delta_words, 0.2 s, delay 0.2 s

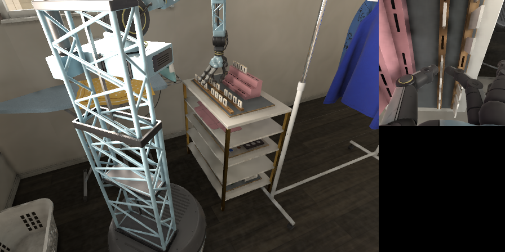R 175 616 1446, 0 100 0, -93 0 -37, 15, tips 0 -20 176, 30 125 157, 0 18 178, -30 125 156. Base. Camera 709, -2 57 82, 100 4 0

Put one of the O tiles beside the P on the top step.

R right 1 down 14 close 4t500504500i500500500m500498500r500499500 B500500500
